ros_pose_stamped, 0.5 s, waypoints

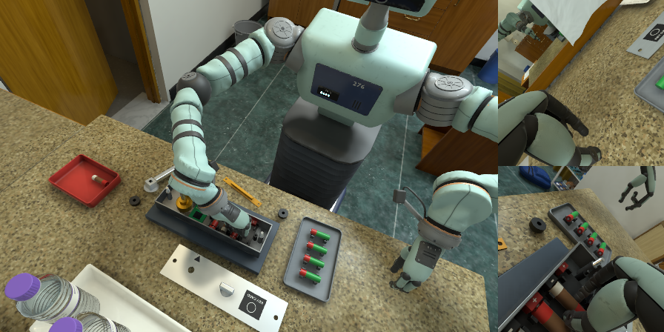R 614 -55 45, 1 0 -100, -12 99 0, 5, tips 13 27 104, 13 53 105, 5 37 62. L 545 282 111, 1 0 -100, -99 -11 -1, 9, tips 13 -24 105, 13 -55 105, 5 -37 63. Base. Camera 852 72 646, -56 -27 -79, -52 85 8
right_pose: {position: {x: 0.6141, y: -0.0549, z: 0.0450}, orientation: {x: -0.059, y: 0.998, z: 0.001, w: 0.003}}
right_gripper: {position: 0.0053}
right_thumb: {thumb_x: 0.0126, thumb_y: 0.0270, thumb_z: 0.1041}
right_index: {index_x: 0.0128, index_y: 0.0529, index_z: 0.1051}
right_middle: {middle_x: 0.0052, middle_y: 0.0369, middle_z: 0.0621}
left_pose: {position: {x: 0.5455, y: 0.2820, z: 0.1111}, orientation: {x: -0.745, y: 0.668, z: -0.002, w: 0.002}}
left_gripper: {position: 0.0089}
left_thumb: {thumb_x: 0.0127, thumb_y: -0.0241, thumb_z: 0.1045}
left_index: {index_x: 0.0126, index_y: -0.0546, index_z: 0.1052}
left_middle: {middle_x: 0.0052, middle_y: -0.0367, middle_z: 0.0626}
base: {forward: 0.0000, left: 0.0000, turn_left: 0.000}

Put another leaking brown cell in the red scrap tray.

right_pose: {position: {x: 0.6136, y: -0.0550, z: 0.0417}, orientation: {x: -0.059, y: 0.998, z: 0.001, w: 0.003}}
right_gripper: {position: 0.0000}
right_thumb: {thumb_x: 0.0153, thumb_y: 0.0498, thumb_z: 0.0954}
right_index: {index_x: 0.0169, index_y: 0.0291, index_z: 0.0957}
right_middle: {middle_x: 0.0052, middle_y: 0.0369, middle_z: 0.0591}
left_pose: {position: {x: 0.5459, y: 0.2819, z: 0.1107}, orientation: {x: -0.745, y: 0.668, z: -0.002, w: 0.002}}
left_gripper: {position: 0.0095}
left_thumb: {thumb_x: 0.0126, thumb_y: -0.0233, thumb_z: 0.1046}
left_index: {index_x: 0.0130, index_y: -0.0544, index_z: 0.1051}
left_middle: {middle_x: 0.0050, middle_y: -0.0367, middle_z: 0.0626}
base: {forward: 0.0000, left: -0.0001, turn_left: 0.000}
